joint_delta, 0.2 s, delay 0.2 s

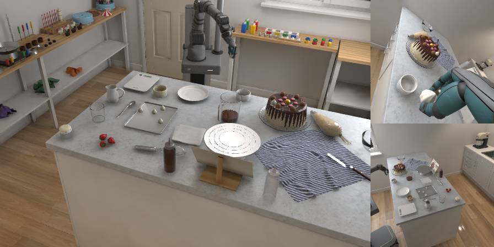R joints -13 9 15 88 0 46 -4, 489 240 247, 0 0 -100, 85 52 0, 13, tips 13 22 104, 13 58 105, 5 37 54. Torso joints 576. Base. Camera 2577 119 1162, -82 -6 -57, -8 100 1

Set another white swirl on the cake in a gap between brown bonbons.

R500500500500500500500487t501507499i501493499m500500500 B546620451
